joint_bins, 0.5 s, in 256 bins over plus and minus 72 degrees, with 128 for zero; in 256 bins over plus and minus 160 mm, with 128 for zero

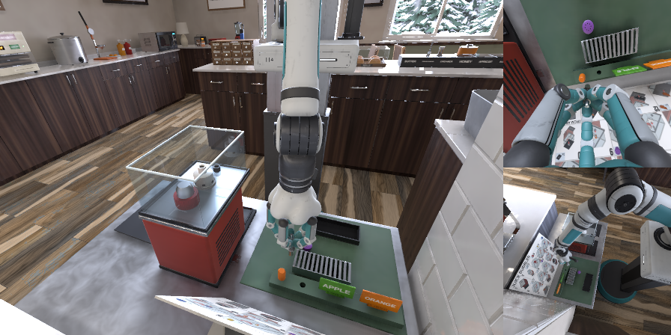R joints -14 62 88 0 30 -11, 613 136 163, 0 0 -100, 91 41 0, 7, tips 0 -12 145, 11 -4 144, 7 9 144, -7 9 144, -11 -3 144. Torso joints 847. Base. Camera 976 197 576, -79 -32 -53, -35 93 -4

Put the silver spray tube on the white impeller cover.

140 97 151 128 136 116 0 128 128 128 128 128 128 128 128 128 128 128 128 128 128 128 128 128 128 128
